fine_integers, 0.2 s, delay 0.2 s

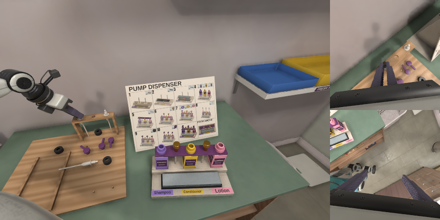R 297 -412 387, 0 0 -100, 0 -100 0, 128. L 419 607 159, 47 6 -88, 12 -99 0, 10. Base. Head 26 38. Camera 148 38 575, 71 34 -62, 44 -90 0
29708,-41194,38669,-31405,-7,-4,12800,41913,60747,15868,-30128,-1803,-7537,1034,0,0,0,4528,6632

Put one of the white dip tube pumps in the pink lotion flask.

29708,-41195,38667,-31405,-7,-3,12800,41911,60769,20171,-30129,-1800,-7533,740,-2,-5,-1,4521,6633
